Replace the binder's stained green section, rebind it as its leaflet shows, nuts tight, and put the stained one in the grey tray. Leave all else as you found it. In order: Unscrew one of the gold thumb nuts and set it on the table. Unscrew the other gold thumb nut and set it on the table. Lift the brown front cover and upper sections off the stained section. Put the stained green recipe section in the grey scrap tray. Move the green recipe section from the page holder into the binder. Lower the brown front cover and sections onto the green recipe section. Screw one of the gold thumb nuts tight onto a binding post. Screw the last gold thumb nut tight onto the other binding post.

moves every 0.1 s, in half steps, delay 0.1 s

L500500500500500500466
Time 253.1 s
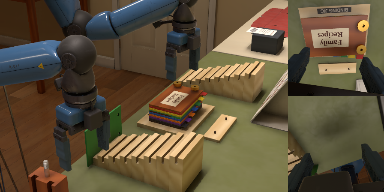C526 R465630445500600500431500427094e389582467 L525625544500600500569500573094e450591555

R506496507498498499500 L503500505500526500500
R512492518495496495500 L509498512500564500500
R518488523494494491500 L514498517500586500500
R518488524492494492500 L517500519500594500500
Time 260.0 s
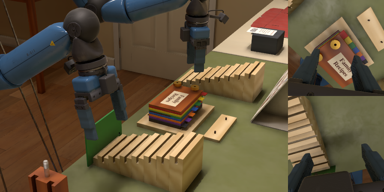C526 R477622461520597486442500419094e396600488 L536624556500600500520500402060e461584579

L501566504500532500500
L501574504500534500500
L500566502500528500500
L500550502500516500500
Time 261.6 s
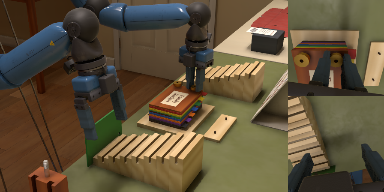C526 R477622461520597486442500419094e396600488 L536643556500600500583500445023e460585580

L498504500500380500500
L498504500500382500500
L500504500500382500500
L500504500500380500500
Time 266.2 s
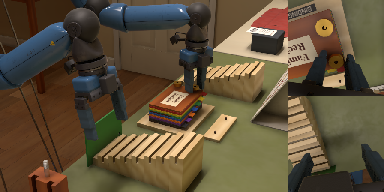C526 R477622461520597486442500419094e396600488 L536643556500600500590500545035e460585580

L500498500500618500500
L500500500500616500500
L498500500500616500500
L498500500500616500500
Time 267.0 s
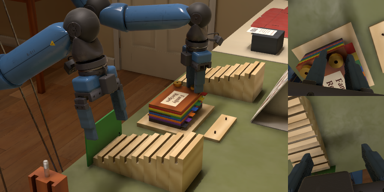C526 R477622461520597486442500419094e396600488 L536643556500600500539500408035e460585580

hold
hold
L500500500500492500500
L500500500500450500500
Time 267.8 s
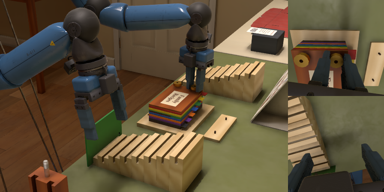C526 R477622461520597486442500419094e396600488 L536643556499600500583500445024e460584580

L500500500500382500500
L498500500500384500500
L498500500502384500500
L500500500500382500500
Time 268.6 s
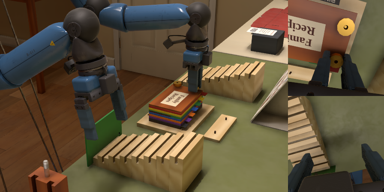C526 R477622461520597486442500419094e396600488 L536643556500600500535500594024e460585580

L500500500500382500500
L500500500500382500500
L498500500500384500500
L498500500500384500500
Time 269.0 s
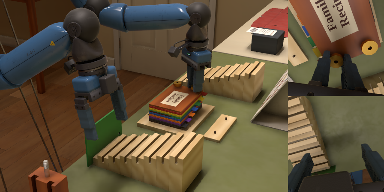C526 R477622461520597486442500419094e396600488 L536643556500600500449500586024e460585580

L498500500500382500500
L500500500500382500500
L500500500500384500500
L498500500500384500500
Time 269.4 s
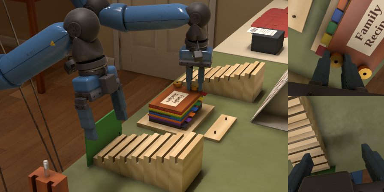C526 R477622461520597486442500419094e396600488 L536643556500600500401500513024e460585580

L498500500500382500500
L500500500498382500500
L500500500498392500514
L500500500500434500511
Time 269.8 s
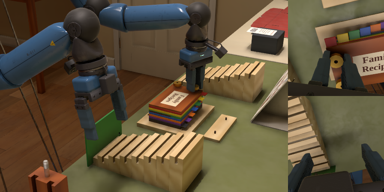C526 R477622461520597486442500419094e396600488 L536643556500600500428500431024e460585580

L500500498500476500500
hold
hold
hold
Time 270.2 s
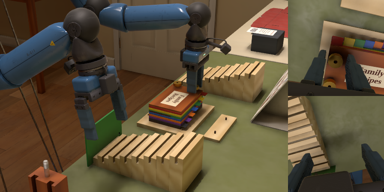C526 R477622461520597486442500419094e396600487 L536643556500600500452500412038e460585580

hold
hold
L500498500500550500500
L500500500500600500500
L500500500500616500500
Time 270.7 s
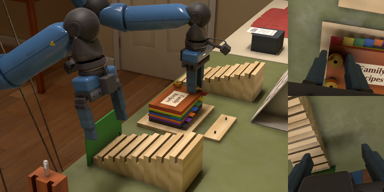C526 R477622461520597486442500419094e396600488 L536643556500600500439500421035e460585580

L499500502500618500500
L499498502500618500500
L500498500500616500500
L500500500500616500500
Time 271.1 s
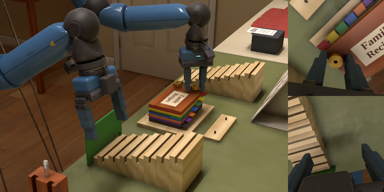C526 R477622461520597486442500419094e396600488 L536643557500600500400500499035e460585580

L500500500500618500500
L500500500500616500500
L500498500500616500500
L500498500500618500500
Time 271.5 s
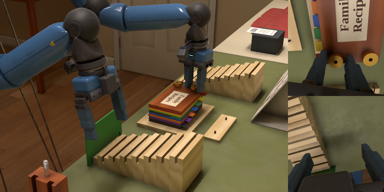C526 R477622461520597486442500419094e396600488 L536643556500600500436500577035e460585580

L500500500500618500500
L498500500500616500500
L498500500500616500500
L500500500500616500500
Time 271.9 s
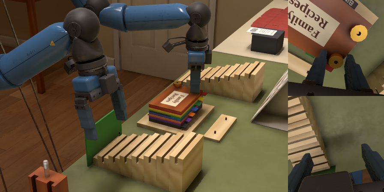C526 R477622461520597486442500419094e396600488 L536643556500600500531500595035e459585580

L500500500500616500500
L500498500500618500500
L500498500500618500500
L500500500500616500500
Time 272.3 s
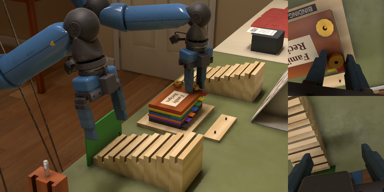C526 R477622461520597486442500419094e396600488 L536643556500600500594501534035e460585580

L498500500500616500500
L498500500500618498500
L500500500500618498500
L500500500500616500500
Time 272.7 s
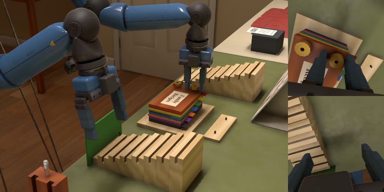C526 R477622461520597486442500419094e396600488 L536643557500600500591500458035e460585580

L500498500500608500482
L500498500500566500500
L500500500500522500500
L500500500500504500500
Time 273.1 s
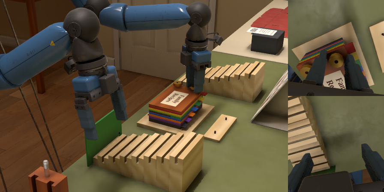C526 R477622461520597486442500419094e396600488 L536643557500600500540500408032e460585580

hold
hold
L500500500500490500500
L500500500500450500490
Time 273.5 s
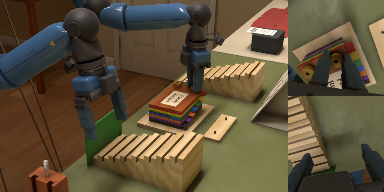C526 R477622461520597486442500419094e396600488 L536643556500600500538500407025e460585580

L498500500500406500500
L498500500500388500500
L500500500500384500500
L500500500500382500500
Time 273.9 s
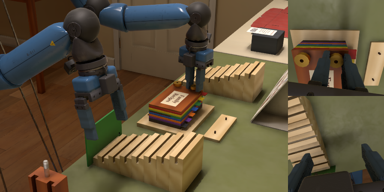C526 R477622461520597486442500419094e396600488 L536643556500600500583500445025e460585580

L500500500500382500500
L500500500500384500500
L500500500500384502500
L499500502500382502500
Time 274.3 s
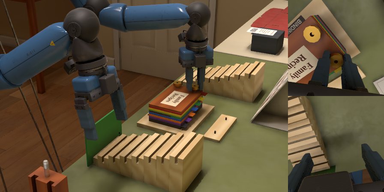C526 R477622461520597486442500419094e396600487 L536643556500600499595500530024e459585580

L499500502500382500500
L498500500500382500500
L498500500500384502500
L498500500500384502500
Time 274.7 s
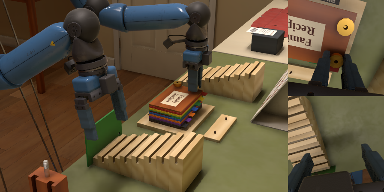C526 R477622461520597486442500419094e396600487 L536643556501600499535500594024e459585580

L500500500500382502500
L500500500500382500500
L498500500500384500500
L498500500500384500500
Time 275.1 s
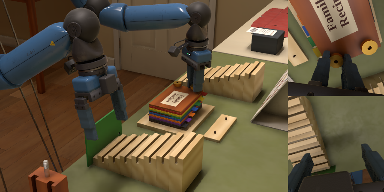C526 R477622461520597486442500419094e396600488 L536643556500600500449500586024e460585580

L498500500500382502500
L498500500500382502500
L498500500500382502500
L498500500500384502500
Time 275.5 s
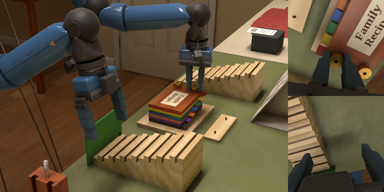C526 R477622461520597486442500419094e396600488 L536643556500600500401500513024e460585580

L498500500500384500500
L498500500500382500500
L498500500500390502514
L498500500500432502510
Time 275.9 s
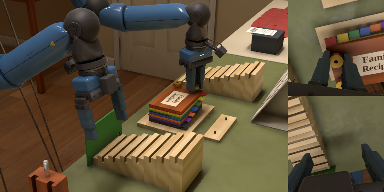C526 R477622461520597486442500419094e396600488 L536643556501600500435500424024e460585580

hold
hold
L498500500500500500500
L500498500
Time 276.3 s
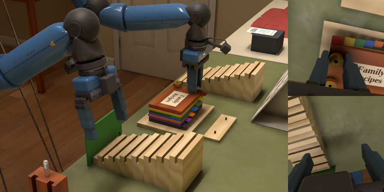C526 R477622461520597486442500419094e396600488 L536643557500600500451500413034e460585580

hold
hold
hold
L500500500500550500500
L500500500500600500500
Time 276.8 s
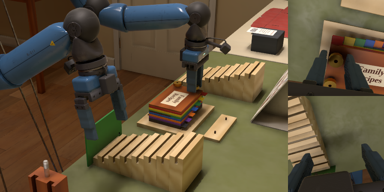C526 R477622461520597486442500419094e396600487 L536643557500600500451500413034e459585580

L500498500500616500500
L500498500500616500500
L500500500500616500500
L500500500500616500500
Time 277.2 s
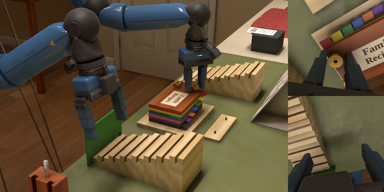C526 R477622461520597486442500419094e396600488 L536642556500600500403500476034e459585580

L500500500500616502500
L500500500500618500500
L500498500500618500500
L500498500500616500500
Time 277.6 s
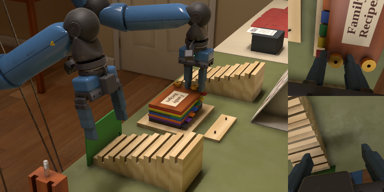C526 R477622461520597486442500419094e396600488 L536643556500600500421500561034e460585580

L500500500500616500500
L500500500500618500500
L500500500500618500500
L500498500500616500500
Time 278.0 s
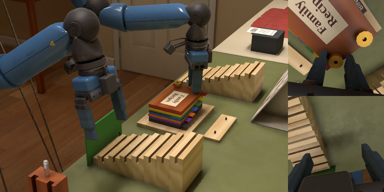C526 R477622461520597486442500419094e396600488 L536643556500600500499500600034e460585580

L500500500500616500500
L500500500500616500500
L500500500500616500500
L500498500500618500500
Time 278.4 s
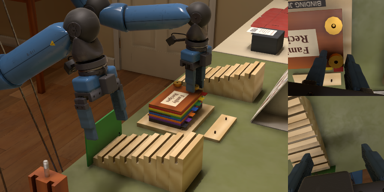C526 R477622461520597486442500419094e396600488 L536643556500600500577500564034e460585580

L500498500500618500500
L498500500500616500500
L498500500500616500500
L500500500500618500500
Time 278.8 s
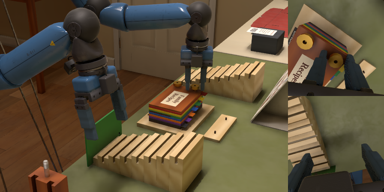C526 R477622461520597486442500419094e396600488 L536643556499600500598500480034e460584580

L500500500500618498500
L500500500500608498482
L500500500500566500500
L500498500500522500500
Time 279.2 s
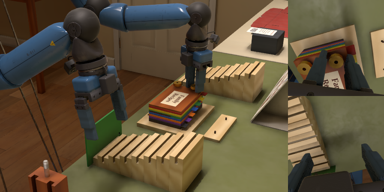C526 R477622461520597486442500419094e396600488 L536643556500600500547500412034e460585580

L500498500500504500500
L500500500500492500500
L500498500500450500500
L498498500500406500500
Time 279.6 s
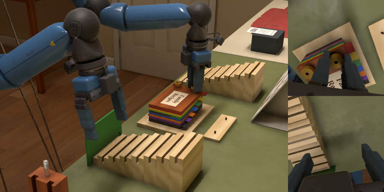C526 R477622461520597486442500419094e396600488 L536643556500600500540500408025e460585580

L500498500500386500500
L500498500500382500500
L500498498500382500500
L500498498500384500500
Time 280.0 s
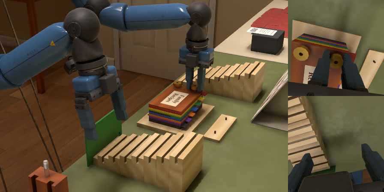C526 R477622461520597486442500419094e396600488 L536643556500600500594500465025e460585580

L500498500500384500500
L500498500500382500500
L500498500500382500500
L500498500500384500500
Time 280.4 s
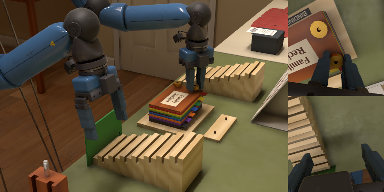C526 R477622461520597486442500419094e396600488 L536643556500600500586500552025e460585580

L500498500500384500500
L500498500500384498500
L500498500500382498500
L500498500500382498500
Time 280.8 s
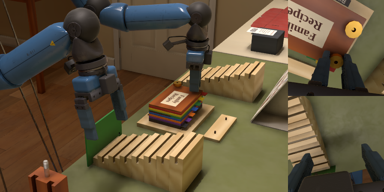C526 R477622461520597486442500419094e396600487 L536643556500600500514500599025e460585580

L500498500500384500500
L500498500500384500500
L500498500500382498500
L500498500500382498500
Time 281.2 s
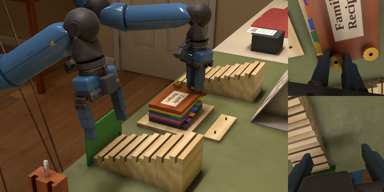C526 R477622461520597486442500419094e396600487 L536643556500600500431499573025e460584580

L500498500500384500500
L500498500500384500500
L500498500500382498500
L500498500500382498500
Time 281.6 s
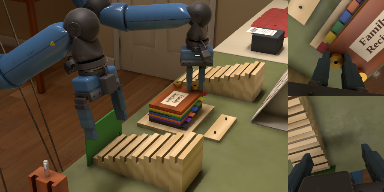C526 R477622461520597486442500419094e396600488 L536642556499600500400499491025e460584580

L500500500500384500500
L500500500500392500514
L500500500500432500510
hold
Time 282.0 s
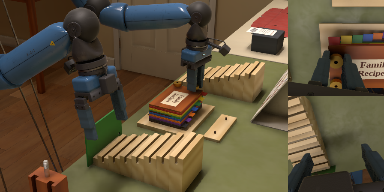C526 R477622461520597486442500419094e396600488 L536642556500600500442500418025e460584580

hold
hold
L498498500
hold
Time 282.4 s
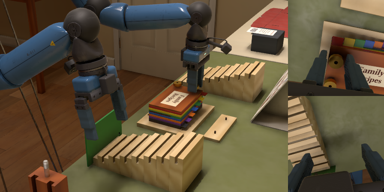C526 R477622461520597486442500419094e396600488 L536643556500600500451500413035e460584580

hold
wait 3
L500500500500548500500
L500500500500598500500
L500500500500616500500
